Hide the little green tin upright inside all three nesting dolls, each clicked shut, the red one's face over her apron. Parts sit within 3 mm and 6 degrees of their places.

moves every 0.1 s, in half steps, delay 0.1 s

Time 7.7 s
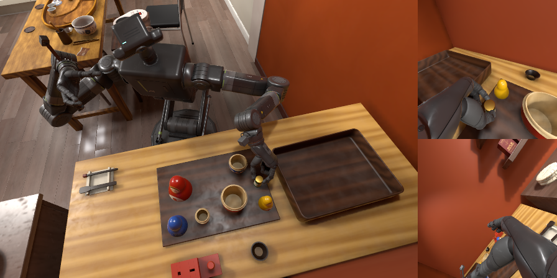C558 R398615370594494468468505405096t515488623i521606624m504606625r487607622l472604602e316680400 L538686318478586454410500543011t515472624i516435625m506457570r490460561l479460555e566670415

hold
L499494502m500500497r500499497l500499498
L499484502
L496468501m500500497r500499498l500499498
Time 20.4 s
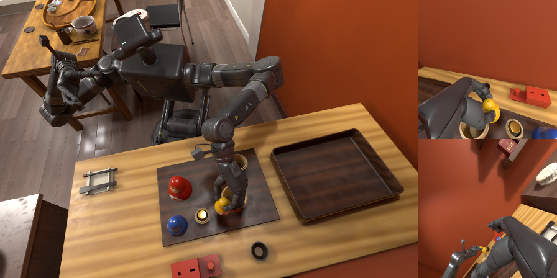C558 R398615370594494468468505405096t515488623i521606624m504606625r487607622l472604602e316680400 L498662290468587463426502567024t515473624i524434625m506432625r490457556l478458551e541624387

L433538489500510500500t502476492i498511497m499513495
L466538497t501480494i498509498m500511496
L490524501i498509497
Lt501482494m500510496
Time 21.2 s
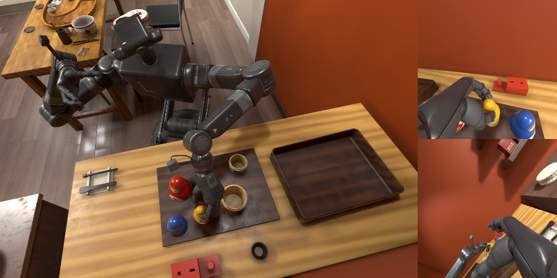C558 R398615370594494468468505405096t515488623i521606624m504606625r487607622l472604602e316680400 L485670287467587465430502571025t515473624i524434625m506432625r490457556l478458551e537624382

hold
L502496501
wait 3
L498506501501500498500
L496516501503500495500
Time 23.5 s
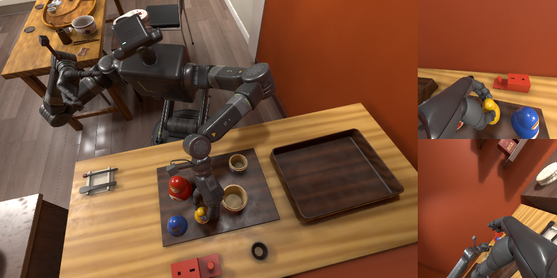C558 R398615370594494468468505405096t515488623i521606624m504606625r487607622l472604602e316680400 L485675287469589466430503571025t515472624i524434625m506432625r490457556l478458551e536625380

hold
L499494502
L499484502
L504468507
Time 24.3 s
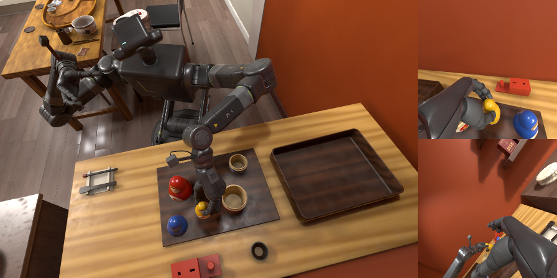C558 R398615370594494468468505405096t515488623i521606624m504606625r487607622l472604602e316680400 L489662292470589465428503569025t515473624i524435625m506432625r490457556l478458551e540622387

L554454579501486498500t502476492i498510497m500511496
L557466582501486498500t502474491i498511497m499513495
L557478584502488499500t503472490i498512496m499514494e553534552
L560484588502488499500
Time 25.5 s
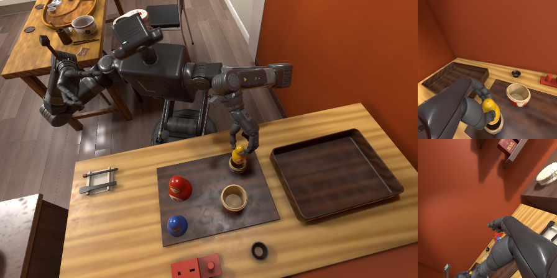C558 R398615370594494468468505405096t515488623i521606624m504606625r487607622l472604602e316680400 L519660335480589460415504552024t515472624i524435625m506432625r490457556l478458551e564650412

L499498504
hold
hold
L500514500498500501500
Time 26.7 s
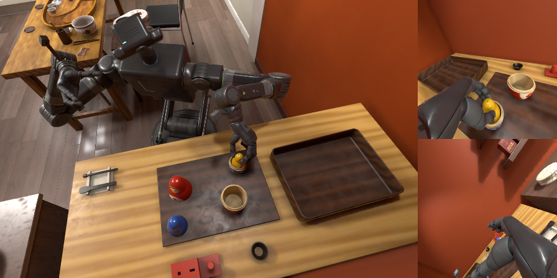C558 R398615370594494468468505405096t515488623i521606624m504606625r487607622l472604602e316680400 L520675335480589459415504552024t515472624i524435625m506432625r490457556l478458551e566663413

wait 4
L499498502
hold
hold
L497498503t501486496i499506498m500507497
L497498503501500502500t500501500i500501500m500501500
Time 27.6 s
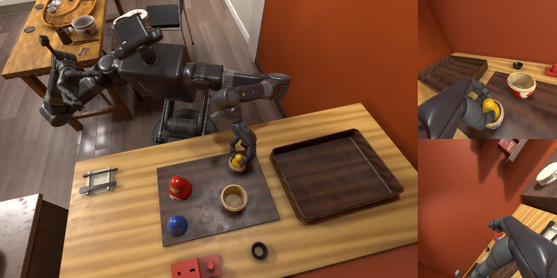C558 R398615370594494468468505405096t515488623i521606624m504606625r487607622l472604602e316680400 L519676335480589459414504552024t515472624i524434625m506432625r490457556l478458551e566663413

Li500499500m500499500
Lt500501500i500499500m500499500
Lt500501500i500498500m500498500
Lt500502500i500497500m500497500
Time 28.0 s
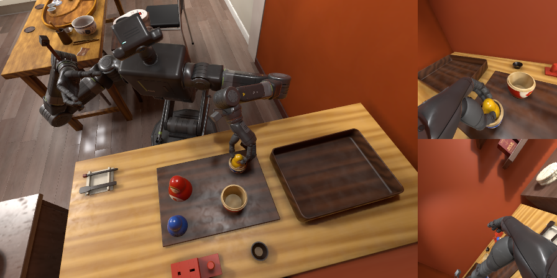C558 R398615370594494468468505405096t515488623i521606624m504606625r487607622l472604602e316680400 L519676335479589459414504552029t515475624i524432625m506430625r490457556l478458551e566663413

Lt500507500i500493500m500493500r500500503l500502502
L499492502t500504500i500496500m500497500l501502503
L496474501t500508500i500493500m500493500r500501503l501503504
L493452496t500508500i500492500m500493500r500503504l501501505
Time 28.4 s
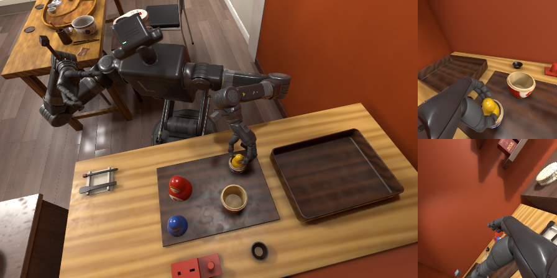C558 R398615370594494468468505405096t515488623i521606624m504606625r487607622l472604602e316680400 L519674335479589460414503552040t515480624i524426625m506424625r490458559l479460554e565661413

L476440479498506501500m500495500r500502504
L459440461498512501500e480406480
L442464445499514502500r500500502l500500502e471406470
L433488433499516504500r500500502l500500502e463414462
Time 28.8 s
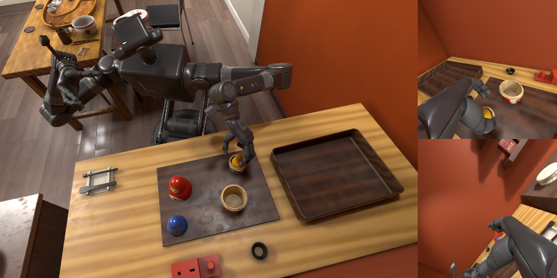C558 R398615370594494468468505405096t515488623i521606624m504606625r487607622l472604602e316680400 L511664327476589461418503557053t515487624i524419625m506419625r490460563l479461558e562643409

L430498430499518504500r500500502e457424455
L428502432499518502500r500500502e454438450
L426500431497518503500r500500502
L428502430499518504500
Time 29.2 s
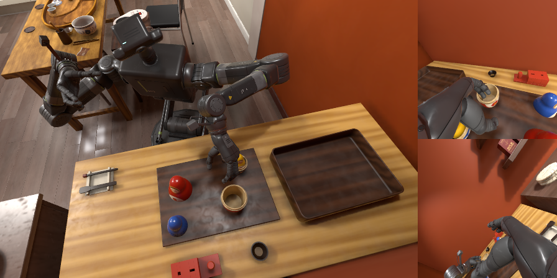C558 R398615370594494468468505405096t515488623i521606624m504606625r487607622l472604602e316680400 L496664312469588464426502567053t515487624i524419625m506419625r490460565l479461560e552628399

L430500430499518504500
L430502430497520503500
L430502430497520503500
L428502430499518504500
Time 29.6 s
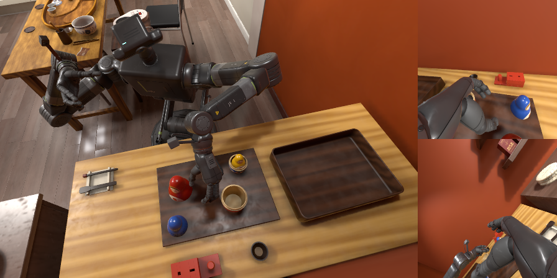C558 R398615370594494468468505405096t515488623i521606624m504606625r487607622l472604602e316680400 L480665297462587469436500577053t515487624i524419625m506419625r490460566l479461560e539622387

L431508433499514502500
L436514438497512503500
L453524455
L475530476498504501500
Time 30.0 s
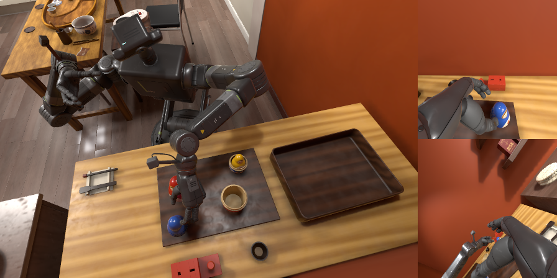C558 R398615370594494468468505405096t515488623i521606624m504606625r487607622l472604602e316680400 L467669284458587472443499582053t515487624i524419625m506419625r490460566l479461560e527621376

L492520492
hold
L501498502
hold
hold
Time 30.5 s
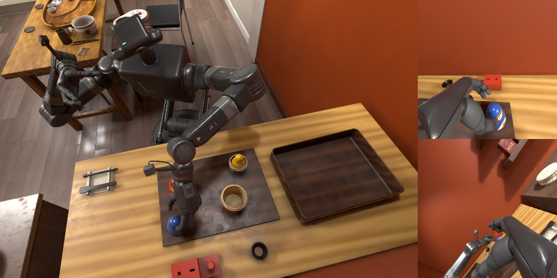C558 R398615370594494468468505405096t515488623i521606624m504606625r487607622l472604602e316680400 L466671283458586472444500583053t515487624i524419625m506419625r490460566l479461560e526622375

hold
L498514499t500499500i499501500
L493532496e495520483
L490544494e498532478
L492542494e500536477
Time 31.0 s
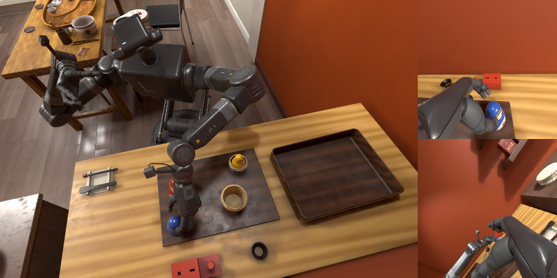C558 R398615370594494468468505405096t515488623i521606624m504606625r487607622l472604602e316680400 L465676282458586472444500583052t515487624i523420625m506419625r490460566l479461560e526625372

L493534496e497528482
L496522499
L496510501
hold
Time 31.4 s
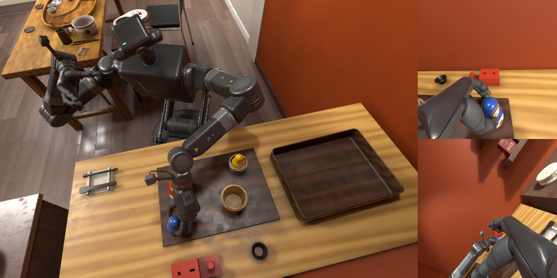C558 R398615370594494468468505405096t515488623i521606624m504606625r487607622l472604602e316680400 L463683281458586472444500583052t515487624i523420625m506419625r490460566l479461560e526629370

hold
Lt500497500i500503500m500503500
Lt500492500i500508500m500508500
Lt500499500i500501500m500502500
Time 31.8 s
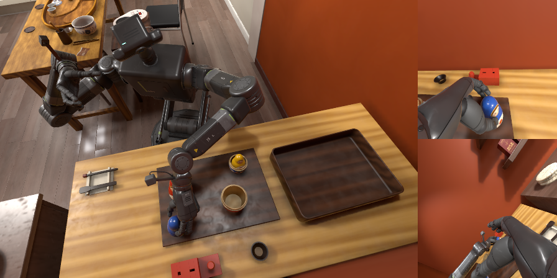C558 R398615370594494468468505405096t515488623i521606624m504606625r487607622l472604602e316680400 L463683280458586472444500583046t515484624i523423625m506422625r490460566l479461560e526629370

Lt500491499i500504499m500504499r500500499l500500499
Lt501481496i500508498m500508497r500500497l500500497
Lt503469492i499515497m500515496l501500497
Lt503471492i499515498m500515496r500500497
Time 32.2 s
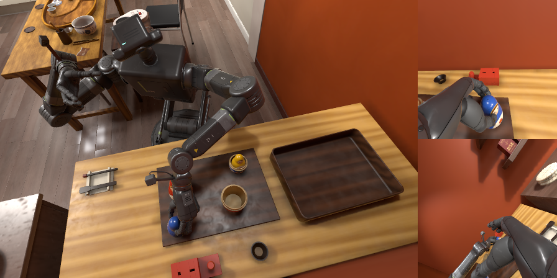C558 R398615370594494468468505405096t515488623i521606624m504606625r487607622l472604602e316680400 L463683281458586472444500583038t515479624i524426625m506425625r490460564l479461557e526629370

Lt503471491i498515497m500516495r500500497l501499498
Li498515497l501499498
Lr500500497l500500498
Lr500500497l500500498
L501496504
L503488505t502471491r500499497l500499498
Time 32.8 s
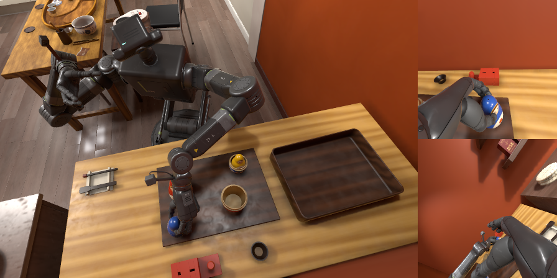C558 R398615370594494468468505405096t515488623i521606624m504606625r487607622l472604602e316680400 L463683281458586472444500583037t515478624i524427625m506425625r490460559l479460554e526629370

L509476510
L523460525500496500500
L540446543500494500500m500515496r499499499l500499499
L557440559500488500500
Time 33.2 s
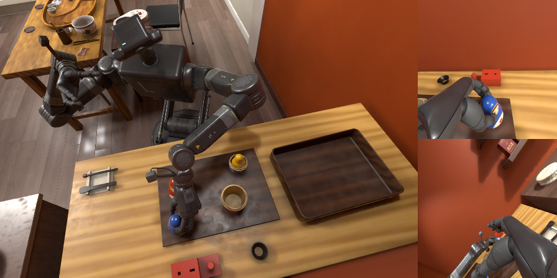C558 R398615370594494468468505405096t515488623i521606624m504606625r487607622l472604602e316680400 L467678284459586471442500582037t515478624i524427625m506425625r490459557l479459552e531626375

L568444569500484500500
L571448572500482500500r500499499l500499499
L573450574502480499500
L571454574502480499500
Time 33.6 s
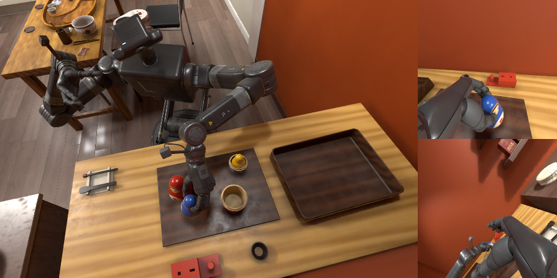C558 R398615370594494468468505405096t515488623i521606624m504606625r487607622l472604602e316680400 L481666298462586466433500574037t515478624i524427625m506425625r490458556l478458551e543625388

L571456574501482498500
L573458574501482498500e547528552
L574458576502480499500
L574462576502480499500
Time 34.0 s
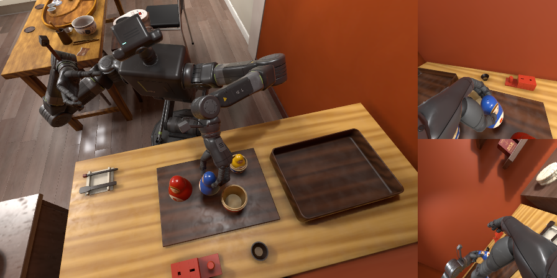C558 R398615370594494468468505405096t515488623i521606624m504606625r487607622l472604602e316680400 L497657313468586461423500564037t515478624i524427625m506425625r490458556l478458551e554631401

L576466577501482498500
L577476579501482498500
L573488574502484499500
L554508554
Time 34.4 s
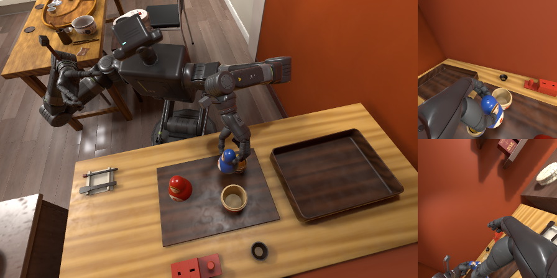C558 R398615370594494468468505405096t515488623i521606624m504606625r487607622l472604602e316680400 L513651330473586457415500553037t515478624i524427625m506425625r490458556l478458551e562643410

L533524533501496498500
L515520517501498498500
hold
hold
